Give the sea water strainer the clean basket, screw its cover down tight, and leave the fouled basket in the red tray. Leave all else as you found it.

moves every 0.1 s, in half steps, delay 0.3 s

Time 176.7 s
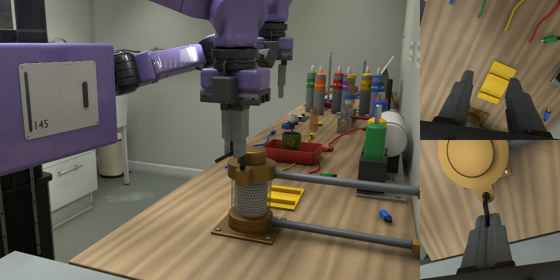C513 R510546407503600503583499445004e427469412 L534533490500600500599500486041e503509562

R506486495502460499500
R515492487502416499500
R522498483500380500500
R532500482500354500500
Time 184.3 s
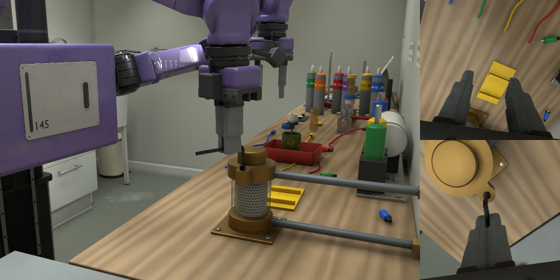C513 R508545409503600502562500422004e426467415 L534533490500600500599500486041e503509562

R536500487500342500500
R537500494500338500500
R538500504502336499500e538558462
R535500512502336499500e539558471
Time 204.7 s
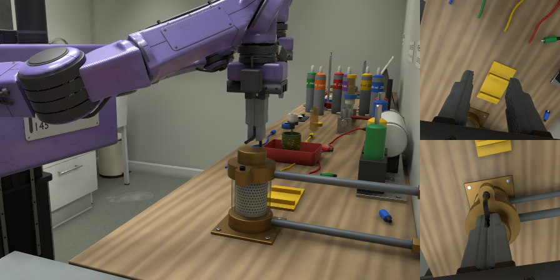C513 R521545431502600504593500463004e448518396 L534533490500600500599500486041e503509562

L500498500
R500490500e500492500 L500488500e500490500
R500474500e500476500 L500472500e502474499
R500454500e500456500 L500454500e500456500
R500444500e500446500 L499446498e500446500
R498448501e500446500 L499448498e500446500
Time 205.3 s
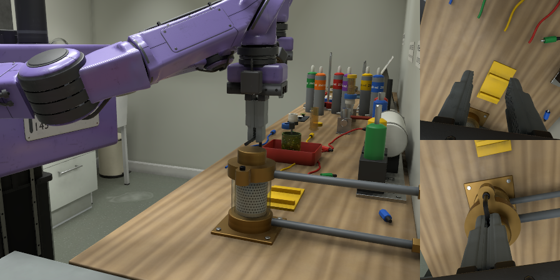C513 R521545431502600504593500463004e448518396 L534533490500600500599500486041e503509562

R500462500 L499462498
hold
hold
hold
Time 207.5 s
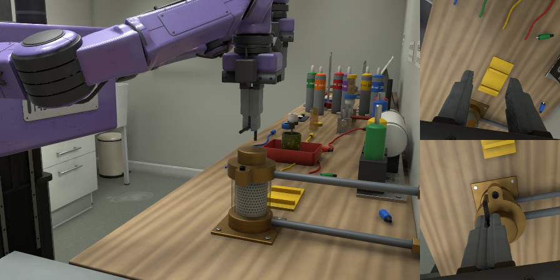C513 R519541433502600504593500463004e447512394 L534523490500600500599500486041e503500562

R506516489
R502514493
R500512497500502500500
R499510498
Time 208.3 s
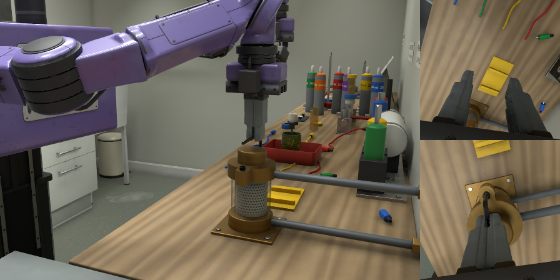C513 R520545431502600505591500458004e447514394 L534523490500600500599500486041e503500562

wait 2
Re501518507
Re506530516
Re508548527
Re506552532
Re506556537
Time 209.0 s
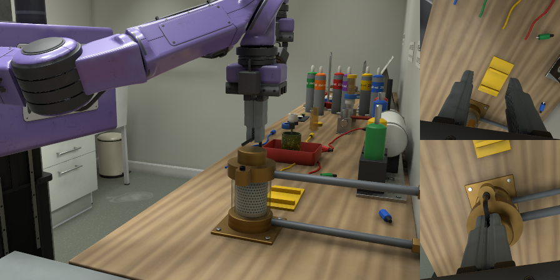C513 R520545431502600505591500458004e447515394 L534523490500600500599500486041e503500562

R496502501500518500500e504542526
R490502506500550500500
R482502513500588500500
R479500521500624500500e490482467
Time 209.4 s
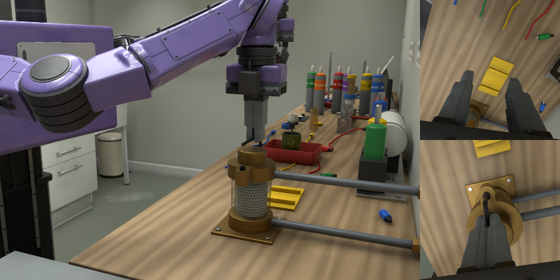C513 R520545431502600505591500458004e448522398 L534523490500600500599500486041e503499562

R480500528500646500500e491470468
R485500534501656502500e497456479 L501500502
R490500538501662502500e503446492
R499502538501664502500e505442503
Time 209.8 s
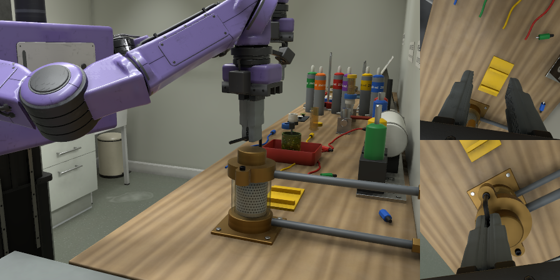C513 R518545432504600503571500430004e447524396 L534523490500600500599500486041e503499562

R507502539501666502500e509440519
R516502537500664500500e508442530
R522502531500666500500e513442542
R528502526500664500500e511450549
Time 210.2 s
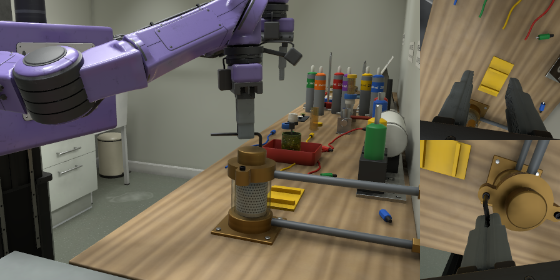C513 R516545437504600499497500400004e447516394 L534523490500600500599500486041e503499562

R533502519502666499500e513454555
R537502512499664498500e511460565
R538502504499666498500e511470567
R539502496499666498500
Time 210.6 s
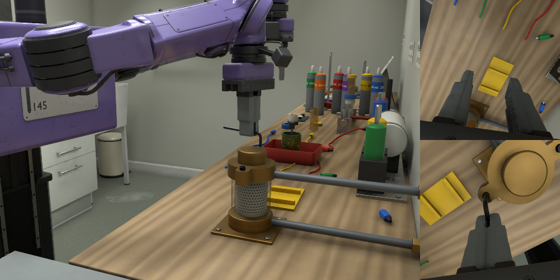C513 R519545442502600496423499437004e449507400 L534523490500600500599500486041e503499562

R536502487499666498500
R534502478499664498500
R529502472499664498500
R522500467497662500500e502508548
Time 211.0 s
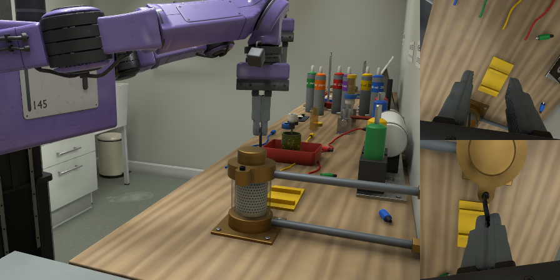C513 R525546444498600496401499517004e451502410 L534523490500600500599500486041e503499562

R514500464497658500500e500510521
R506500461497662500500
R497502457498668501500
R489500460498670501500
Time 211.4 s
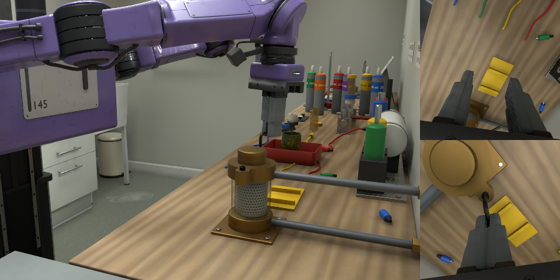C513 R529546441495600498448499585004e451500420 L534523490500600500599500486041e503499562

R480500462498668501500
R472500468498666501500e479466409
R468500475498666501500
R463500482498666501500
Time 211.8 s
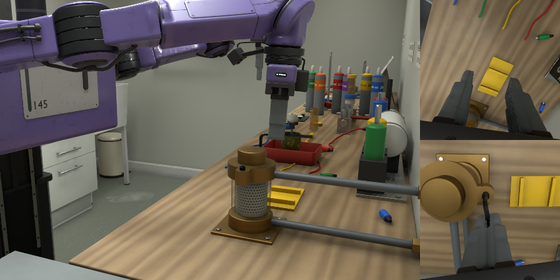C513 R530546435495600502530500595004e451500416 L534523490500600500599500486041e503499562

R460500490501666502500e463442437
R457502500501666502500e460420466
R461502507501654502500e459406499
R466502513500632503500e462400536
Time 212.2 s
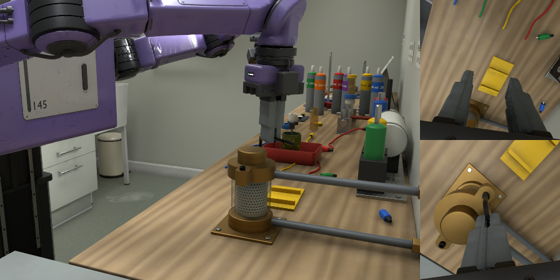C513 R526546431498600504592500540004e447494403 L534523490500600500599500486041e503499562

R476498513500600503500e469412556
R487490509e478438551
R493486504501530502500
hold
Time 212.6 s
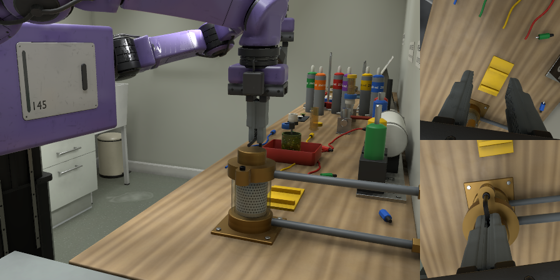C513 R521546431502600505592500461004e441481400 L534523490500600500599500486041e503499562

hold
hold
hold
hold
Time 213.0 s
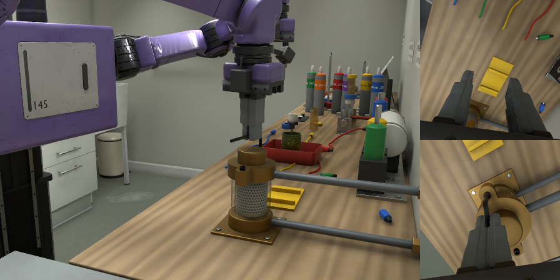C513 R519544432502600504579501438004e439473406 L534523490500600500599500486041e503499562

R506498498496478501500
R510496496494452502500
R520496493496412501500
R527498492497378500500e529554493
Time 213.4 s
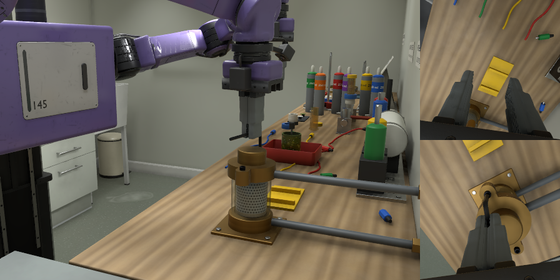C513 R519544432503600505578501438004e438473406 L534523490500600500599500486041e503499562

R534500494500354500500e534566497
R537502497500342500500e536570508
R535500504500338500500e538570522
R533502514500336500500
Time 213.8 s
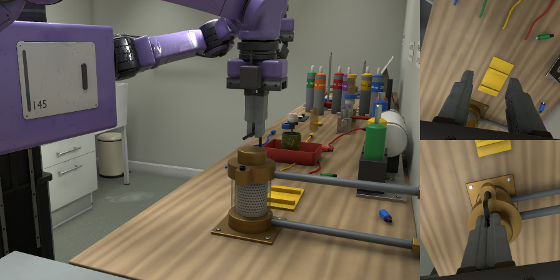C513 R521543431501600503595500468004e441477406 L534523490500600500599500486041e503499562

R530500522500336500500
R524502527500336500500
R518502532500334500500
R510502536500334500500
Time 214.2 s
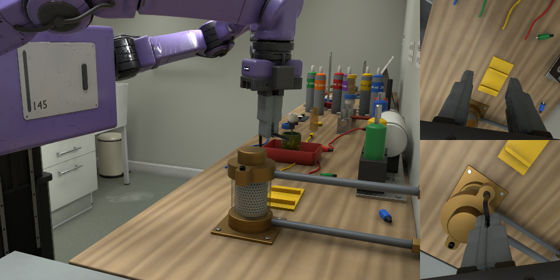C513 R527543431498600502588500548004e446488408 L534523490500600500599500486041e503499562

R503500537500334500500
R495500536502334499500e505510509
R488500535500334500500e498504486
R479500531500334500500e497498466
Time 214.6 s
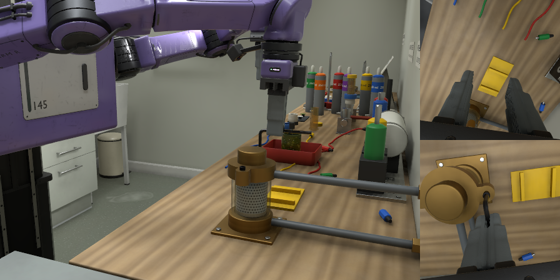C513 R530544436497600500521500598004e450495417 L534523490500600500599500486041e503499562

R474498525500334500500e495494454
R467498520501336502500e492498446
R465498515501336502500e491508438
R461498507501336502500
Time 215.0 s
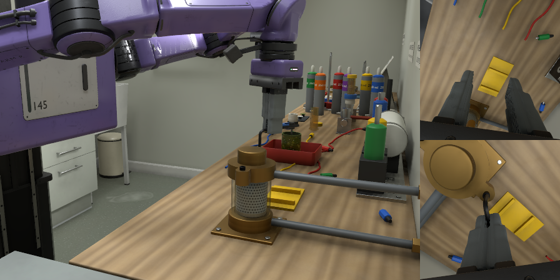C513 R529544441498600498440500580004e450496417 L534523490500600500599500486041e503499562

R463498497503334500500
R464500489503334500500e489528433
R466500482502334499500e492538436
R469500477500334500500e490546443
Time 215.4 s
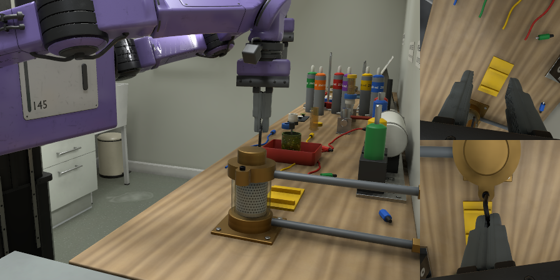C513 R524544444500600497400500507004e449496408 L534523490500600500599500486041e503499562

R477498470500334500500e488550450
R484498466500334500500e490554461
R491500463500334500500e493558471
R498500462500334500500e500556484
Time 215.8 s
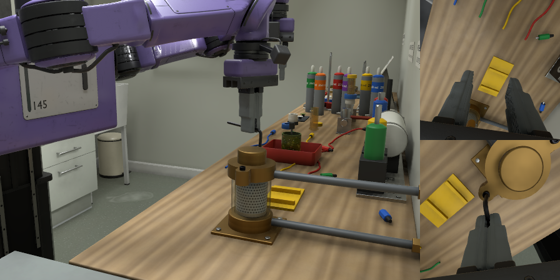C513 R519544442502600499430500429004e447501398 L534523490500600500599500486041e503499562

R508500461500336500500e503552497
R515500466500340500500e506544510
R516504473500366500500e506540516
R514504483500398500500
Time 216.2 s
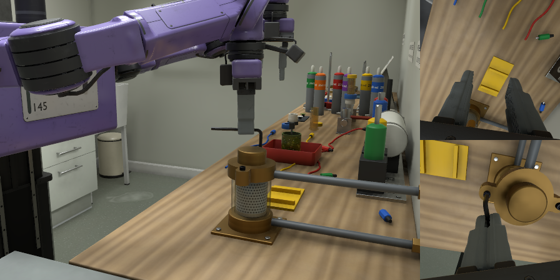C513 R517544437502600501508500400004e446509393 L534523490500600500599500486041e503500562

R509504489500438500500
R505506496
R500508497500486500500
R500510500
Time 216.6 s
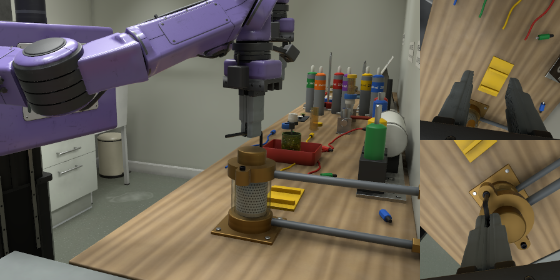C513 R519544432501600502573501432004e447515394 L534523490500600500599500486041e503499562

hold
R500506500
hold
hold
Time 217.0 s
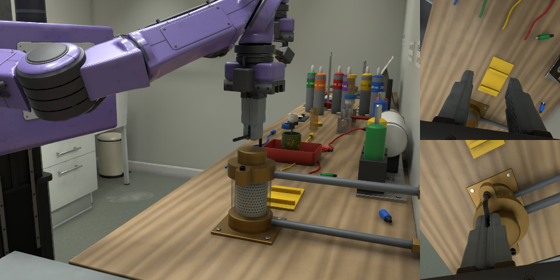C513 R519545432501600502582501443004e447517395 L534523490500600500599500486041e503499562

hold
hold
R494502505500534500500
R486502512500572500500e493488482
R483500520500614500500e494474481
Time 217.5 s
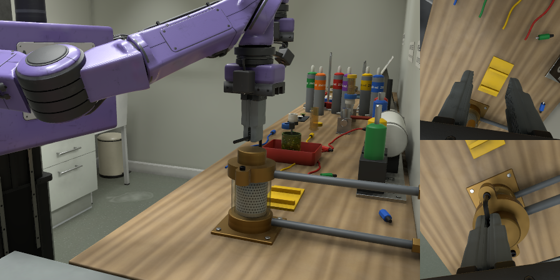C513 R519545432501600502582501443004e447517395 L534523490500600500599500486041e503499562

R482500529500642500500e497460487
R488500535500660500500e499450496
R494500539500668500500e501444507
R503502540500670500500e504444520
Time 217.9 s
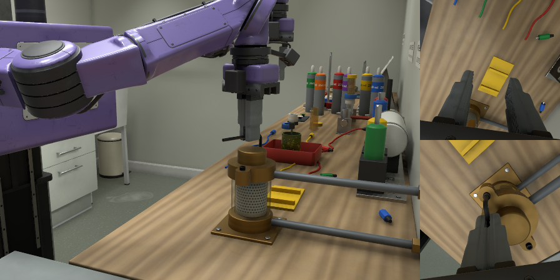C513 R518545433502600502557500418004e447516393 L534523490500600500599500486041e503499562

R512502538500672500500e508444533
R519502534503672500500e510446542
R525502529502672499500e513452552
R533502522502672499500e512458559
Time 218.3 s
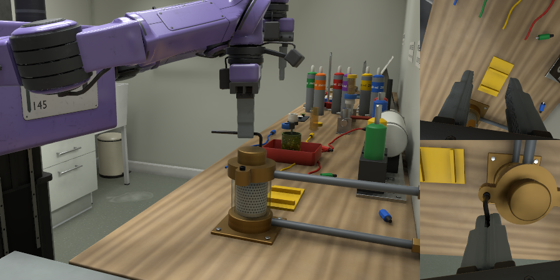C513 R517546439502600499475499403004e447508394 L534523490500600500599500486041e503499562

R537502515500672500500e508466564
R539502506500672500500e512476569
R540502497500672500500e512486569
R538502488499672498500e509492562
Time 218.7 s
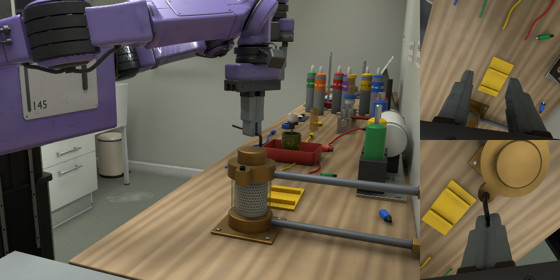C513 R521546443501600498409500458004e448500401 L534523490500600500599500486041e503499562

R535500480499672498500e506498556
R529500472499672498500e504500544
R524500466499672498500e502502533
R514500461499672498500e502496511
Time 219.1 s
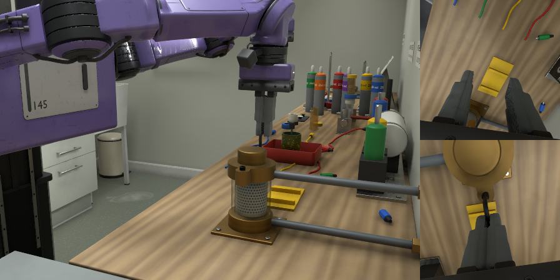C513 R526546443498600498411499545004e450497411 L534523490500600500599500486041e503499562

R504500459497672500500e498490491
R496500459498672501500e492480470
R487500461498672501500e487470455
R478500466498672501500e481458448
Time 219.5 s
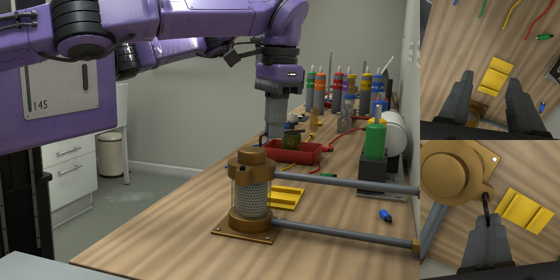C513 R530546439497600500479499598004e450497417 L534523490500600500599500486041e503499562

R471500470498672501500e474448446
R465500478500672503500e469440453
R460500484501672502500e466434461
R458500494501672502500e465430478
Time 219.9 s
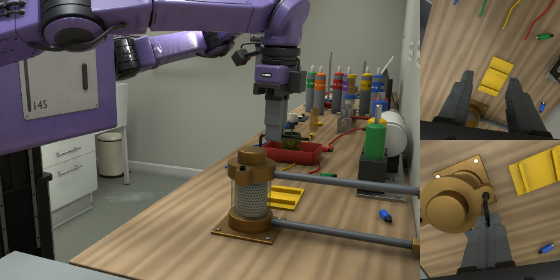C513 R529546433498600502563500578004e449493412 L534523490500600500599500486041e503499562

R457500503501668502500e465430493
R463500509501650502500
R471500512501624502500e474442528
R481494511500582503500
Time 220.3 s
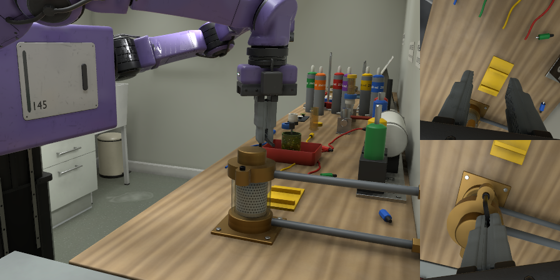C513 R523546430501600503600499500004e444483405 L534523490500600500599500486041e503499562

R490486506500542503500
R498484501500498503500
R507486496500460500500
R516492491502416499500
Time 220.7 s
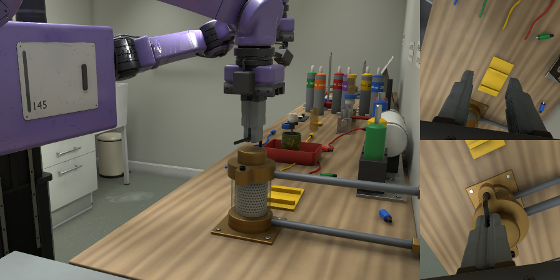C513 R519546431502600502581500442004e439474407 L534523490500600500599500486041e503499562

R528498489502378499500e527552482
R536500493500354500500e534568487
R538502498500342500500e538576498
R536502505500338500500e539574517
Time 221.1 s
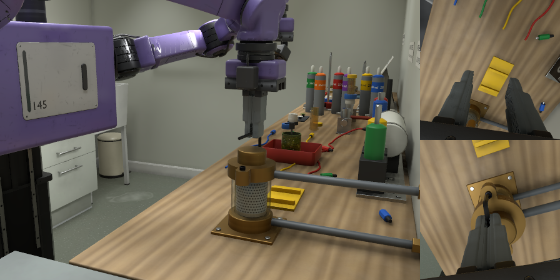C513 R520544431501600503592500460004e440474408 L534523490500600500599500486041e503499562

R533502514500336500500e535570534
R528500520500336500500
R525500526500334500500
R519500531502334499500
